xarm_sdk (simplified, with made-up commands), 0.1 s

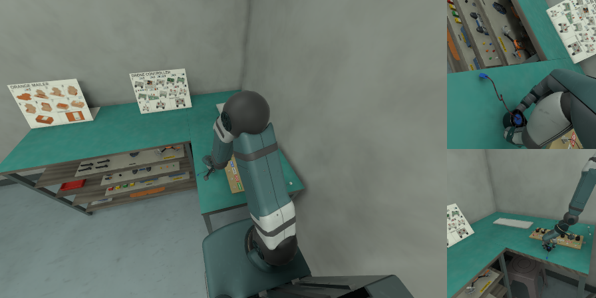R 501 106 20, 6 -14 -99, 91 41 0, 14, tips 15 25 124, 16 66 125, 6 44 70. Base. Head -14 49. Camera 16 154 746, 64 -16 -75, -25 -97 0
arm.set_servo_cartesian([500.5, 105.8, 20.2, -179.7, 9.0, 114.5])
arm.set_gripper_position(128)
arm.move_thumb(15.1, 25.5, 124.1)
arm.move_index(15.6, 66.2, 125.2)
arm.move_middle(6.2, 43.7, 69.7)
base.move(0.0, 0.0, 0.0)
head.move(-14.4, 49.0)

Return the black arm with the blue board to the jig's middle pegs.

arm.set_servo_cartesian([500.5, 105.9, 20.3, -179.7, 9.0, 114.5])
arm.set_gripper_position(2)
arm.move_thumb(15.1, 30.8, 123.1)
arm.move_index(15.9, 62.0, 123.8)
arm.move_middle(6.2, 43.7, 67.7)
